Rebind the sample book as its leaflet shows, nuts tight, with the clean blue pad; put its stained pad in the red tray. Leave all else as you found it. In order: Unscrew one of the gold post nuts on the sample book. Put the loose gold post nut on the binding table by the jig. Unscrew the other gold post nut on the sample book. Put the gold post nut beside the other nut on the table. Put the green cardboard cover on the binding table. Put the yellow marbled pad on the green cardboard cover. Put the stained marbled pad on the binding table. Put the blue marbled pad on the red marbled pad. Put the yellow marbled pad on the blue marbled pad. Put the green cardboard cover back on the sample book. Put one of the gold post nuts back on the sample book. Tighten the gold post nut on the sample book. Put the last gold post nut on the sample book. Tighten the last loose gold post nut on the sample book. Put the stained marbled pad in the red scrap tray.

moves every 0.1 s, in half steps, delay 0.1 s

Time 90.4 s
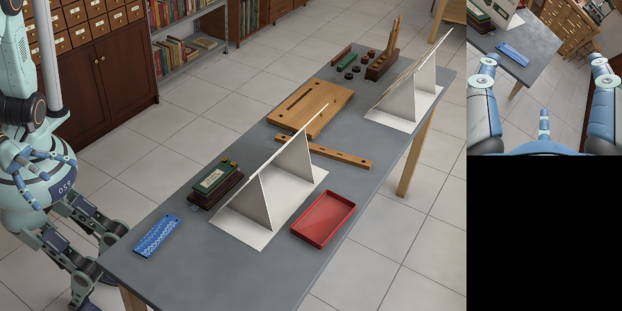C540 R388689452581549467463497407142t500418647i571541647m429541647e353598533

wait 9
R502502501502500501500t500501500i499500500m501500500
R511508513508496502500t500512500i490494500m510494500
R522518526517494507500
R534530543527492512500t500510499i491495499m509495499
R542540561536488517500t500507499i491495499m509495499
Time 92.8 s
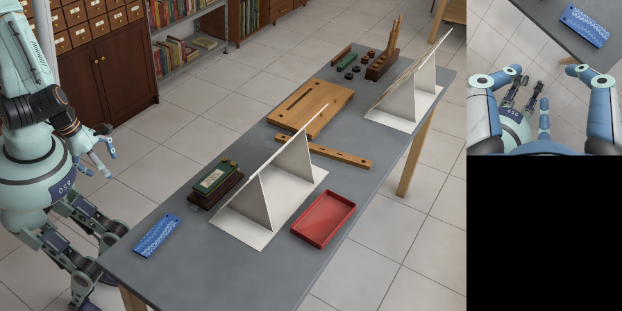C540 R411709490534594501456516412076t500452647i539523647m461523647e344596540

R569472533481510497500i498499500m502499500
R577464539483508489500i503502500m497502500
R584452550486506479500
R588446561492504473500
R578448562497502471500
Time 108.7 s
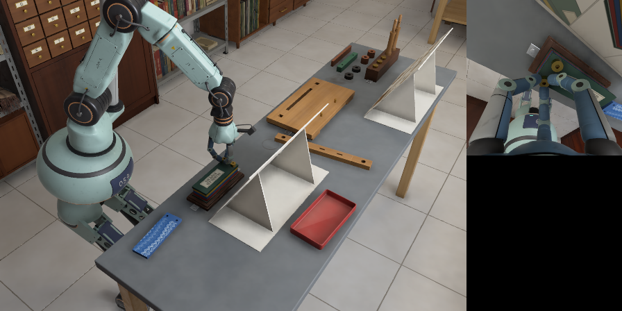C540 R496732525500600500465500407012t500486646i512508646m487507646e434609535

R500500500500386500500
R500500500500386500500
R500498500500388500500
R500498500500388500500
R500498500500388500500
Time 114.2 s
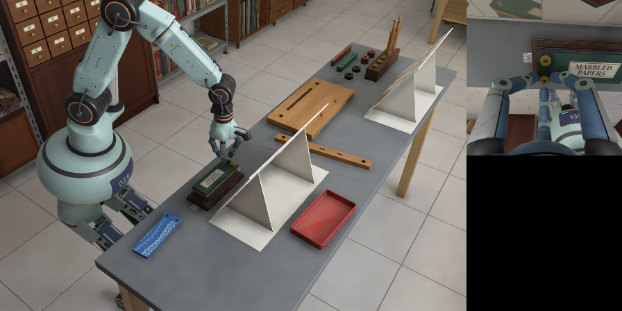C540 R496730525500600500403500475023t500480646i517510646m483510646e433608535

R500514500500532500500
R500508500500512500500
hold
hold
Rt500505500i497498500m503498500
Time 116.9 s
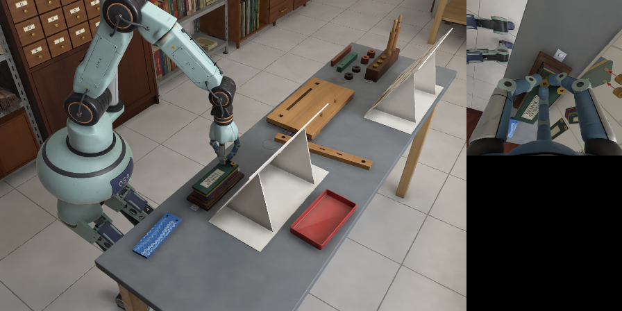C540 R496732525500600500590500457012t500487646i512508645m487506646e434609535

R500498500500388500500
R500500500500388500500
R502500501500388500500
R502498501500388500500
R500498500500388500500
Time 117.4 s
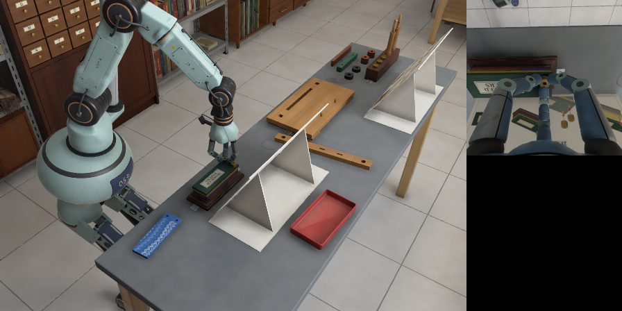C540 R496732524500600500582500557012t500486646i513507645m488507646e434609535

R499500502498388499500
R499500502498386499500
R499498502500386500500
R500498500500388500500
R500500500500386500500
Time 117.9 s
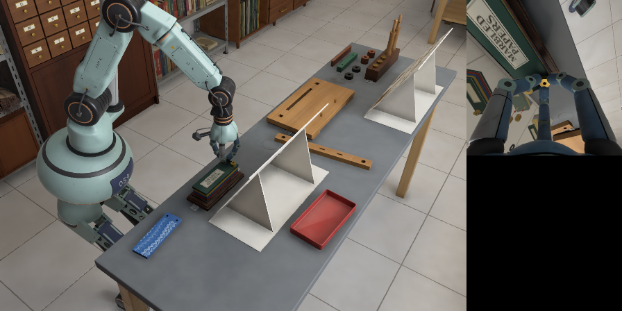C540 R496732525500600500491500600012t500487646i513507645m488507646e434609535

R500500500500388500500
R500498500500388500500
R499498502498388499500
R500500500498394499500t500508496i490494494
R500500500500434500500
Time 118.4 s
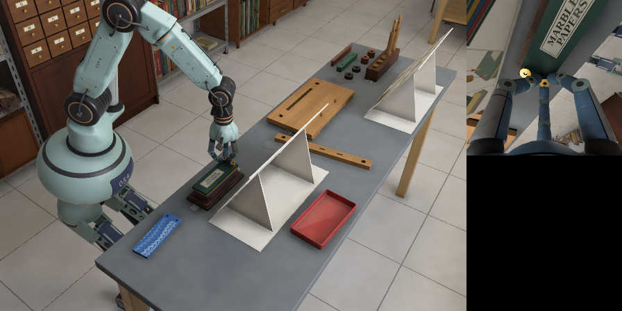C540 R496732525500600500410500543012t500487646i513507645m488507646e434609535

R500498500500476500500
hold
hold
R500500500500512500500t500506497i493495496m508496496
R500498500500528500500t500502499i497498499m503499499
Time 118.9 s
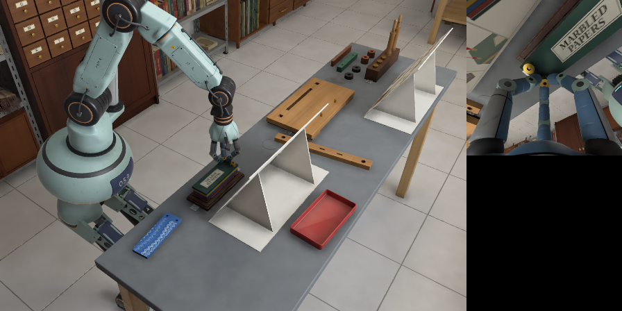C540 R496732525500600500407500537012t500487646i513507645m488507646e434609535

R500490500500564500500t500499500i501501500m499500500
R500484500500598500500t500497500i502502500m497501500
R500488500500614500500t500497500
R500496500502614501500t500496500
R500500500502618501500i502501500m498501500
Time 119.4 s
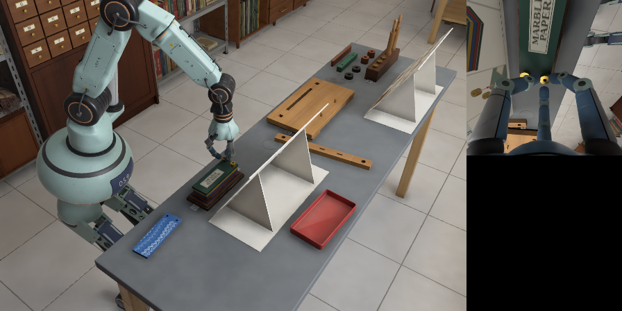C540 R496729525500600500467500594018t500483646i515509646m485508646e432608535

R500500500500616500500t500498501i502501501m498501501
R500500500500616500500t500498501
R500500500500618500500
R500500500500618500500
R500500500500616500500
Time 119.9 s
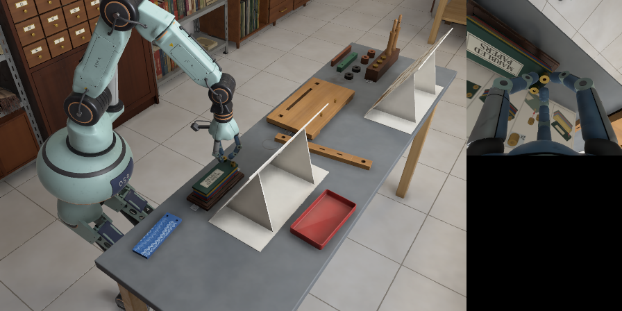C540 R496729525500600499569500573023t500480647i517510647m483509647e432608535

R500500500502616501500
R500502500503616499500
R500502500501616498500
R500500500500616500500
R500498500500618500500
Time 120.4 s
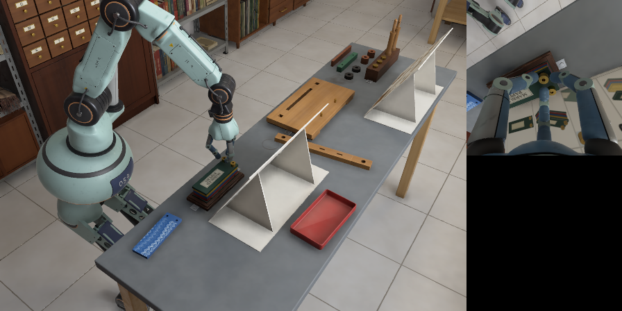C540 R496729525500600500596500473023t500480647i517510647m483509647e432608535

R500500500500616500500
R500500500500616500500
R500500500500618500500
R500500500501616498500
R500500500501616498500
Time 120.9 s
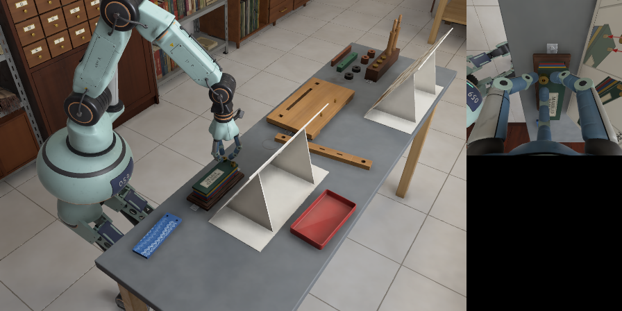C540 R496729525500600500520500402023t500480647i517510647m483509647e432608535

R498500499500616500500
R500500500500616500500
R500500500500616500500
R500500500501618498500
R500500500501618498500
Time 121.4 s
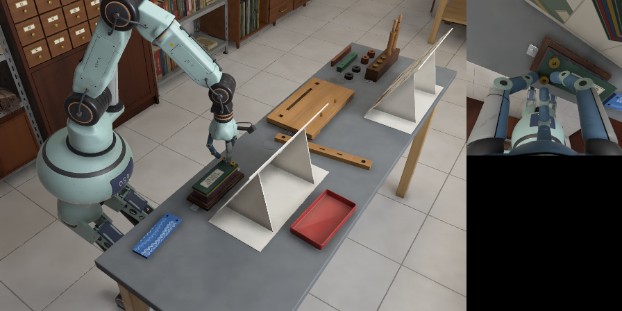C540 R496729525500600500422500438023t500480647i517510647m483509647e432608535

R500502500500610500500
R500508500502582501500
R500516500500548500500
R500512500500522500500
hold
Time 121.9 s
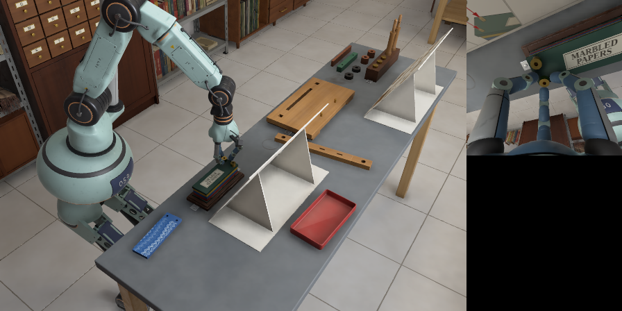C540 R496732525500600500400500496023t500480647i517510647m483509647e434609535

hold
Rt500505500i496498500m505498500
hold
Rt500506500i495498500m505497500
Rt500501499i498499499m502498499
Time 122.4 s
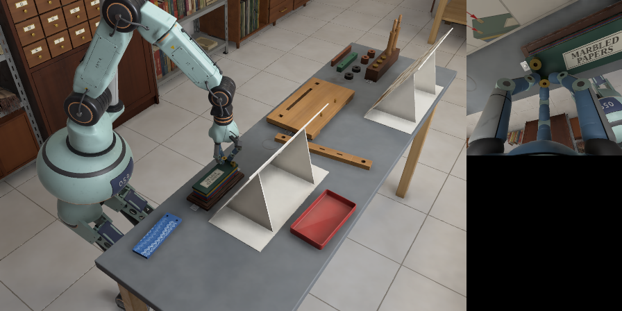C540 R496732525500600500400500497015t500485647i514508647m486508648e434609535

Rt500503498i495497497m506496496
Rt500506496i492495495m509495494
R500500500500492500500t500506497
R500500500500452500500m508496496
R500498500500412500500
R500498500500392500500
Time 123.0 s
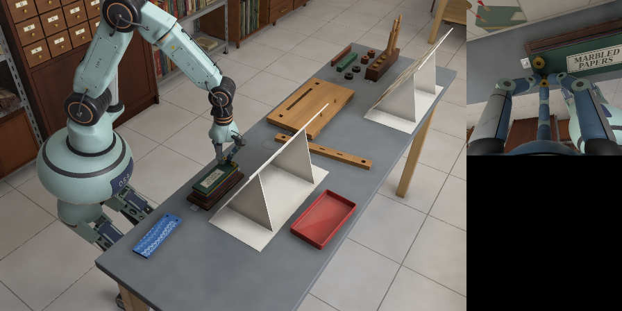C540 R496732525500600500407500464013t500486646i513507646m487507646e434609535

R500498500498386499500t500506497i492495495m509495495
R500500500498386499500t500507497i491494495m511494495
R500500500500390500500t500508496m511494494
R500498500500386500500i491493495
R500498500500388500500
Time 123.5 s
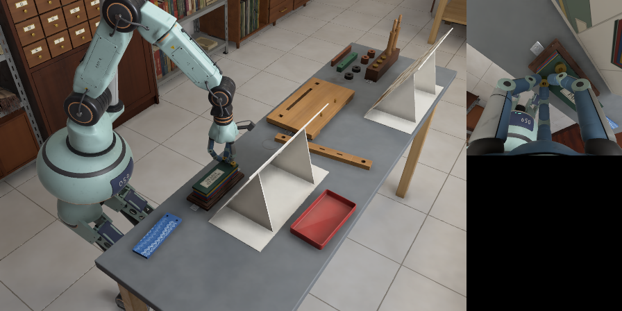C540 R496732525500600500486500401012t500486646i512507646m487507646e434609535

R500498500500388500500
R500500500500388500500
R500500500500388500500
R500498500500388500500
R500498500498386499500
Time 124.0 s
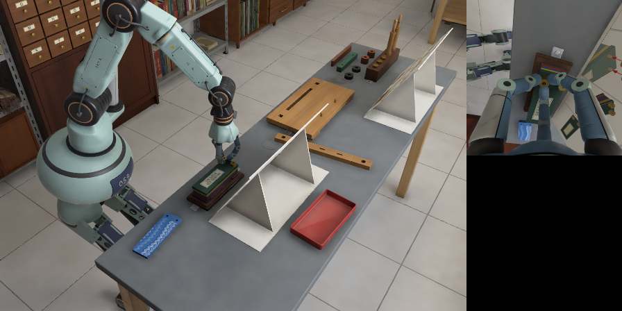C540 R496732525500600500579500439012t500486646i512507646m487507646e434609535

R500498500498388499500
R500498500499386502500
R501500498499386502500
R501500498500388500500
R500498500500390500500
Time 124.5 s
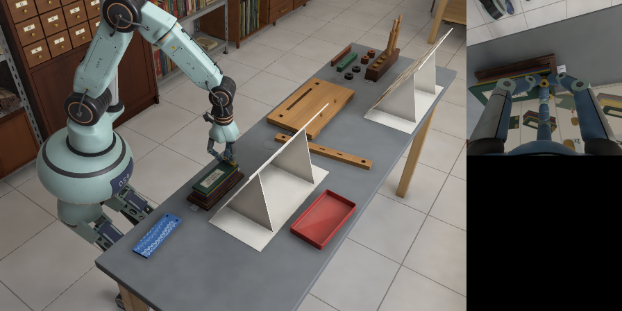C540 R496732525500600500592500539012t500486646i513507646m488507646e434609535

R500498500500388500500
R500500500500388500500
R500500500498386499500
R500498500498388499500
R500498500500388500500
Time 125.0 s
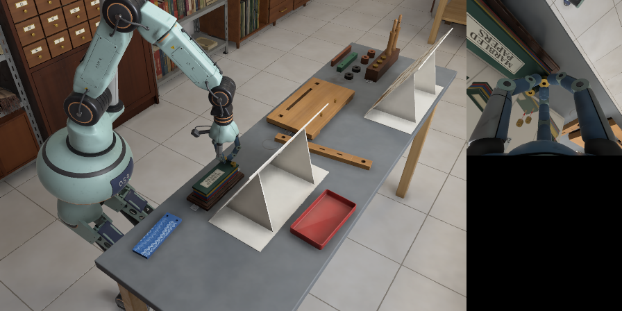C540 R496732525500600500512500599012t500486646i512507646m487507646e434609535

R500500500500386500500
R500500500500388500500
R500498500498388499500
R500498500498386499500
R500498500500394500500
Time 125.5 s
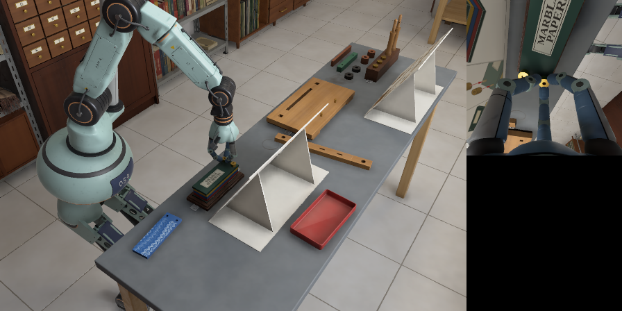C540 R496732525500600500419500559012t500486646i512507646m488507646e434609535

R500500500500436500500
R500500500500476500500
Rt500506497i493493496m509496496
Rt500505498i495495497m507497497
R500498500500502500500t500504499i496496498m505498498
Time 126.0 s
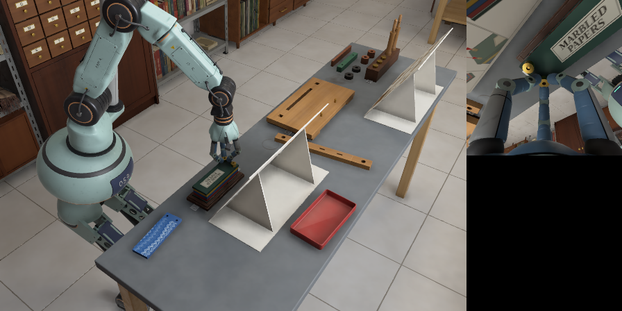C540 R496732525500600500406500533013t500486646i513507646m487507646e434609535

R499500502500512500500t500501499i498499499m502499499
R499498502500528500500t500499500i500501500m499500500
R499490502500558500500t500497500i502502500m497501500
R499484502500588500500
R498490499500602500500
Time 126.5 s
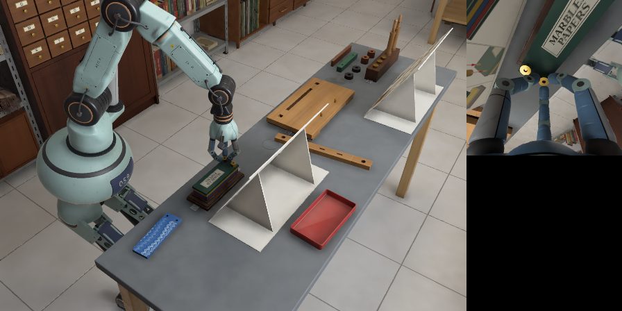C540 R496730525500600500427500568018t500483646i515508646m485508646e432608535

R500498500500606500500t500499500i502501500m498501500
R500500500500606500500t500499500m498501500
R500500500502606501500t500498500
R500500500502604501500m499501500
R500500500500604500500i501501500
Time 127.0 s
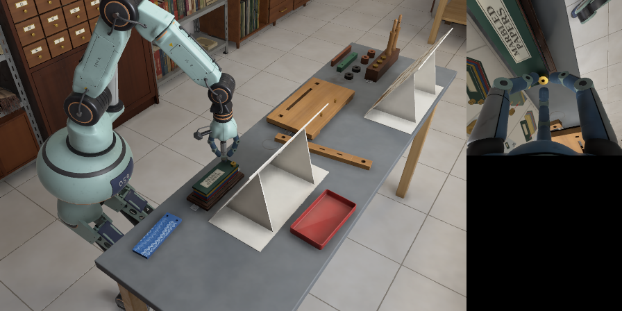C540 R496729525500600500517500598022t500480646i516509646m483509646e432608535

R500500500500606500500
R500500500500606500500
R501500498500606500500
R500500500500604500500
R500500500500604500500
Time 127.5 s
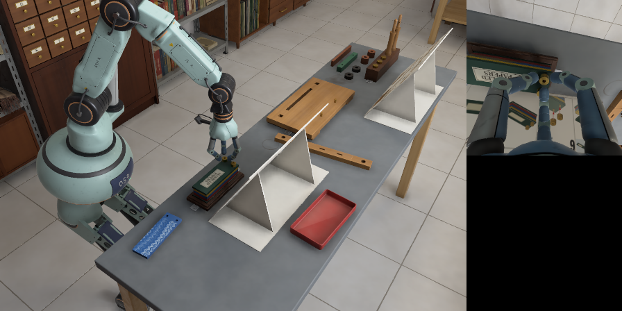C540 R496729525500600499592500539023t500480646i517510646m483510646e432608535

R500502500501600498500
R500510500501574498500
R500516500500544500500
R500512500502520501500
hold
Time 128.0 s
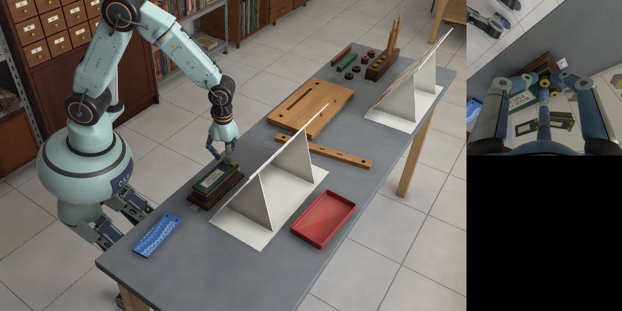C540 R496732525500600500598500482024t500480646i517510646m483510646e434609535

R500498500500500500500
hold
R500500500
Rt500504500i497498500m504498500
hold
Rt500504500m504498500
